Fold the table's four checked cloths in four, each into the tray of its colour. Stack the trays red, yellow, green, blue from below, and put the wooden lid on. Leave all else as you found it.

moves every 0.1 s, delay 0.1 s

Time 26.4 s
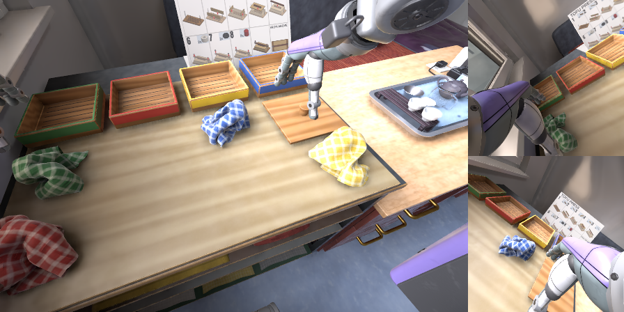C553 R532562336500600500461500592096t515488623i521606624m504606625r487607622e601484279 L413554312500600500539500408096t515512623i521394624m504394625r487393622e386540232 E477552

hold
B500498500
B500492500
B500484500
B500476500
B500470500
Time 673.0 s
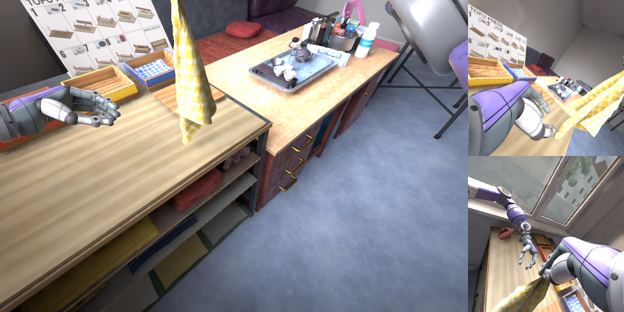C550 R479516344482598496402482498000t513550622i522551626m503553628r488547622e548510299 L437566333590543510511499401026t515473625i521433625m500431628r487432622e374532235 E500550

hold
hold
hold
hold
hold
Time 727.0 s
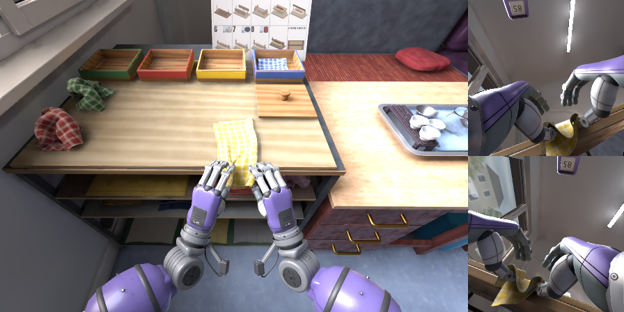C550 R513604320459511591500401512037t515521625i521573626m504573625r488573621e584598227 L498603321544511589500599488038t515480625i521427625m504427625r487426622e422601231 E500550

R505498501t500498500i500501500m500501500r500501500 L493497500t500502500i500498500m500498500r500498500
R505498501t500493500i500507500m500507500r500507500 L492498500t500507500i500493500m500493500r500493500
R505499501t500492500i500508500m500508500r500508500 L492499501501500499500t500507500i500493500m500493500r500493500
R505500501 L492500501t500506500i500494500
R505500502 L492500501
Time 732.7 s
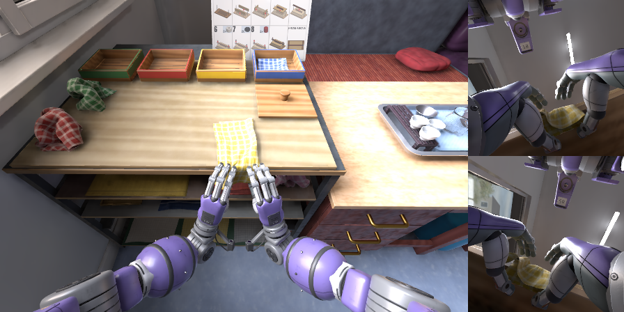C550 R512613327464472589500405470072t515504624i521591626m504590625r488591622e564599252 L499613327539472588500595530071t515497625i521411625m504410625r487410621e443600255 E500550

R500493500t500505500i500497500m500498500r500496500 L500493500i500498500r500500501
R500496500t500497500m499500500r499500500 L500496500r500500501
Rr500501500 Lr500499500
Rm500501500r500502500 Lr500500499
hold
hold
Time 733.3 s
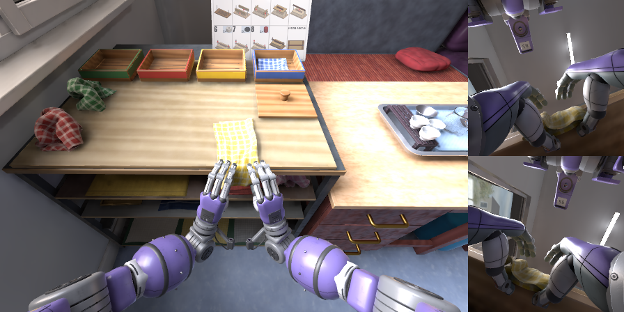C550 R512610327464471589500405469069t515505625i521589626m503589625r487590622e567599252 L499610327539472588500595530069t515496625i521411625m504411625r487410622e439600254 E500550

R500500499499500500500t500504500i500496500m500496500r500496500 L501500498t500496500i500504500m500504500r500504500
R500500497 L501500497
R500500495498500500500t500501500i500501500m500499500r500495500 L501500495499500500500m500503500
R500500494t500509500i500496500m500498500r500495500 L501500493t500493500i500505500m500502500r500506500
R500500492498500500500t500501500i500499500m500498500r500498500 L500500492498500499500t500499500i500503500m500502500r500502500
R500500492497500500500t500504500i500497500m500495500r500495500 L500500492498500499500t500497500i500505500m500505500r500505500
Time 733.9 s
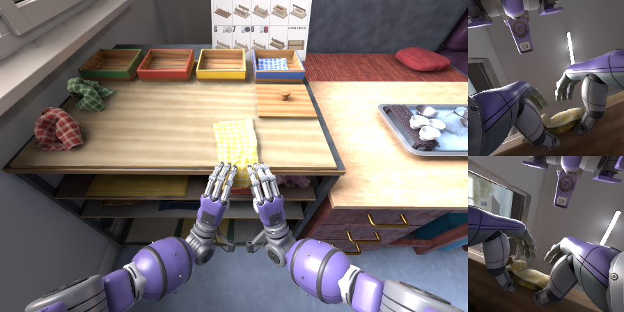C550 R512610325464473589500404471064t515508625i521587626m504587625r488584622e569599250 L499610325539473588500596529061t515491625i521415625m504415625r487415621e438600253 E500550

R501500492496500500500t500503500i500496500m500495500 L500500492497500500500t500497500m500505500
R501499492496500500500i500493500m500495500r500495500 L501500492496500500500t500494500i500505500m500505500r500505500
R501500492495500500500t500504500i500490500m500495500r500495500 L500499492495500500500t500496500i500505500m500505500r500505500
R500499493495500500500t500504500i500495500m500495500r500495500 L500499493494500500500t500496500i500505500m500505500r500505500
R501497494494500500500i500496500m500495500 L500497495494500500500t500496500m500504500r500504500
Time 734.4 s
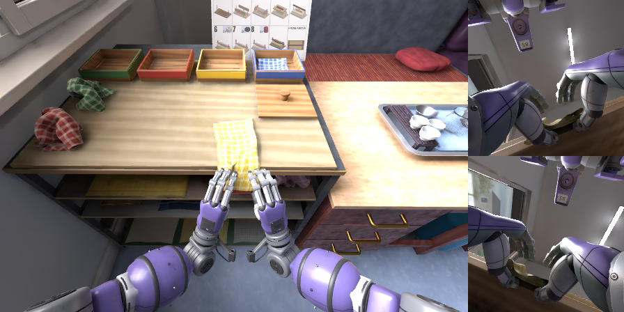C550 R513610321464479591500403477052t515514625i521580626m504580625r488579622e574599245 L500610322539478589501597524050t515486625i521421625m504421625r488420621e434601249 E500550

R501495496494500500500t500504500 L500495496494500500500t500498500m500501500r500503500
R501493497494500500500t500506499i500494499r500495500 L499493496494500500500t500489498i500506499m500503499r500506500
R500492497494499500500t500501500i500497500m500498500r500497500 L499492497494500500500t500498500i500502500m500502500r500502500
R500492498493500500500t500504500i500496500m500495500r500496500 L499492498493500500500t500496500i500504500m500505500r500504500
R500492499493500500500t500504500 L500492499493500500500t500499501i500502501
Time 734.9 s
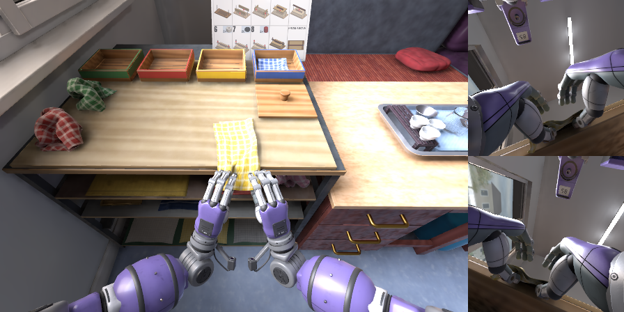C550 R513608319464490593500401489038t515520624i521571625m504575625r488572622e581597241 L499608319539489592501599512034t515477624i521429625m504426625r488428621e427600244 E500550

R500492500493500500500i500497499m500499499r500496500 L500493500493500500500t501488498i500506499m500503499r500504500
R501492500493500500500t501516497i500490498m500496499r500494500 L500493500493500500500t500499500i500501500m500502500r500501500
R500494500494500500500t500502500i500498500m500499500r500498500 L499494500494500500500t499500500
R500496500495500500500t501509498i500495499m500496500r500496500 L500495499496500500500t499504501
R500498500t499493501i500505501m500501501r500504500 L500497499498501500500
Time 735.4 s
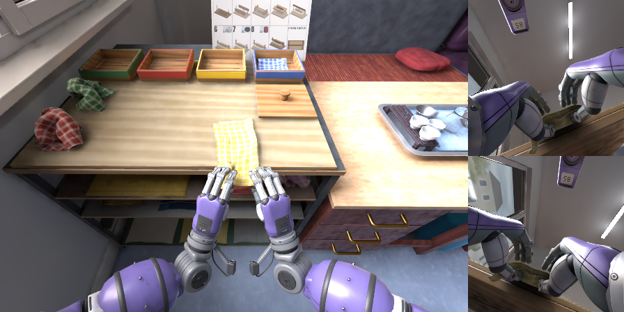C550 R513604318464501593500400501023t516530623i521565624m504570624r488567622e586595238 L499604319539500592500600500026t516473624i521432625m504430625r488431621e422599241 E500550

Rr500503500 L500499500
L500500500500500500500
L500500500
L500500500
hold
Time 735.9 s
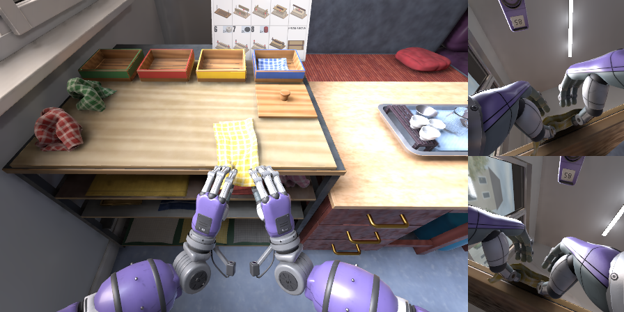C550 R513604318464504593500400504030t515524624i521569625m504570625r488569622e587595237 L499604319539502592500600497029t515476625i521431625m504431625r488431621e421599240 E500550

hold
R500501501t500504500i500495500m500495500r500495500 L501502501t500495500i500504500m500505500r500505500
R499502502 L501503503t500494500
R499503502t500504500m500495500r500494500 L501503503t500494500i500504500m500505500
R499503501t500504500i500495500m500494500r500495500 L501502502t500495500i500504500m500505500r500505500
L501501501i500504500
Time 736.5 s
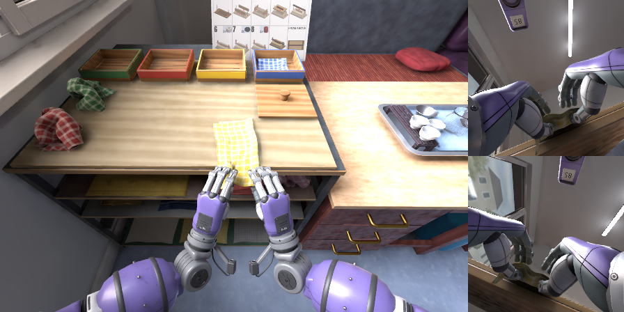C550 R513605319464503593500400504021t515528624i521564625m504565626r488564622e586595237 L500605320539502592500600498019t515470625i521435625m504436625r488435621e422599241 E500550

Rt500503500 L500501501i500504500
Rt500503500 Lt500496499i500501500r500505500
Rt501505499i500496499m500498499r500494500 Lt501489497i500505499m500503499r500505500
Rt500501500i500498500m500497500r500497500 Lt500495500i500504500m500505500
Rt500503500i500495500m500495500r500494500 Li500504500r500505500
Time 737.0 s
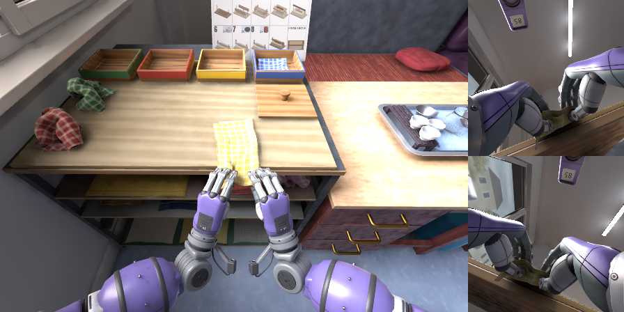C550 R513605319464503593500400504011t515534624i521559625m504560625r488559622e586596238 L500605320539502592500600498006t516462623i521440625m504441625r488443622e422599241 E500550

Rr500494500 Lt499500501i500503500m500504500r500505500
Rt500503501i500495500m500495500 Lt500497500i500504500m500505500r500505500
Rt500504500i500495500m500495500r500494499 Lt500496500i500504500m500505500r500505500
Rt500504500i500495500m500495500r500494499 Lt500496500i500504500m500505500r500505500
Rt500505500i500495500m500494500 Lt500495500i500505500m500505500r500504500
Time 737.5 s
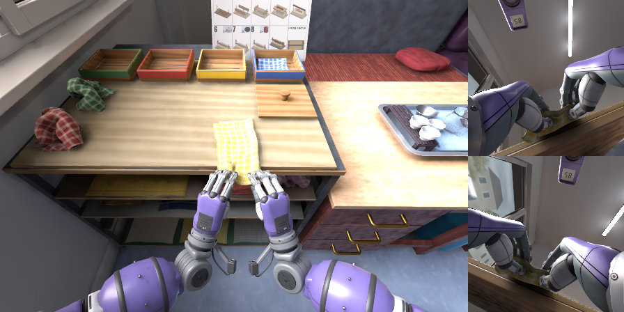C550 R513605319464503593500400504003t515536625i521554626m504553626r488551622e586596238 L500605320539502592500600497000t515460624i521445625m504447625r487449622e422599241 E500550

Rt500505500i500494499m500494500 Lt500493500i500506500m500506500r500503500
Rt500507499 Lt500495499i500507499
Rt501513496i500492497m500495497 Lt500492497i500506498m500504498
Rt503530488i498483493m501490494 Lt502472489i498517493m501511494
Rt505543477i497474487m502486491 Lt505456479i497524488m501514491
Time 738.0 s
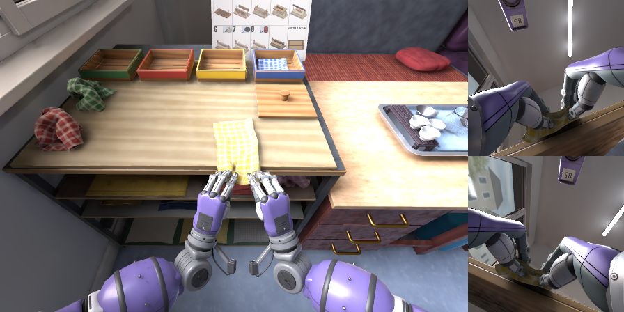C550 R513605319464503593500400504000t515536626i522552626m503550627r488547621e586596238 L500605320539502592500600497000t515462626i521448626m504450627r487453622e422599241 E500550

Rt506546473i495472485m502484490 Lt506450473i498529485m501517491
Rt506547473
Li497531484m501517490
Ri496473485
hold
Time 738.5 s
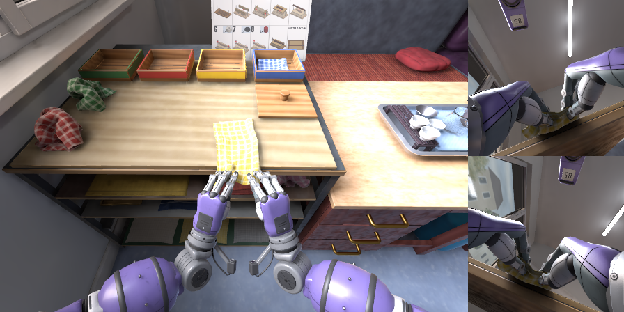C550 R513605319464503593500400504000t515537625i522550626m504551627r488547621e586596238 L500605320539502592500600497000t516458626i522446627m504451627r487453622e422599241 E500550

hold
Rm501482490
hold
R500498501499500500500 L500498500498500500500
R500494502496499500500 L500493502496500500500
R501487504493499500500 L499487504493501500500
R501480507490498501500 L499481506489502500500
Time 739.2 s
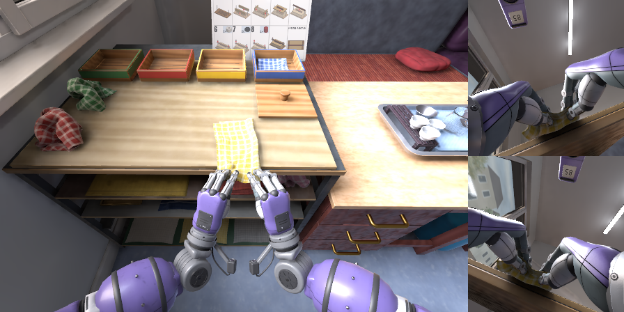C550 R513603320464507593500400507000t515537625i521550626m504552628r488547621e587595237 L500603320539506592500600494000t516457626i522445627m503451627r487453622e421599241 E500550

R500476509488497501500 L499476507487502500500
R500475510487497501500 L499474509486502500500
R500474510486498500500 L499474510486503499500
R500474511486498500500 L499474511486502499500e493497499
R499473512486498500500 L498473512486501500500e496497503
